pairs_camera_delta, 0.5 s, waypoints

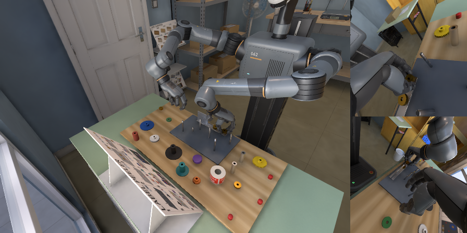R 11 -61 903, 6 77 64, 81 34 -48, 45, tips 17 16 124, 26 78 125, 6 78 124, -13 41 66. L 242 68 857, 6 76 64, -100 9 -2, 18, tips 17 -30 123, 25 -65 124, 6 -64 124, -13 -41 58. Base. Camera 662, -6 -77 -64

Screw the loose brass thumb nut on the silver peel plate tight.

R: position x=+0 y=-1 z=+0 rotation rx=-0.1 ry=+0.0 rz=+0.0 grip=+1 thumb thumb_x=+0 thumb_y=+0 thumb_z=+0 index index_x=+0 index_y=+0 index_z=+0 middle middle_x=+0 middle_y=+0 middle_z=+0 ring ring_x=+0 ring_y=+0 ring_z=-1 | L: position x=+0 y=-1 z=+1 rotation rx=+1.1 ry=+16.0 rz=+13.0 grip=+3 thumb thumb_x=+0 thumb_y=+2 thumb_z=+0 index index_x=+0 index_y=-1 index_z=+0 middle middle_x=+0 middle_y=-1 middle_z=+0 ring ring_x=+0 ring_y=+1 ring_z=+1 | base forward=+0 left=+0 turn_left=+0.0
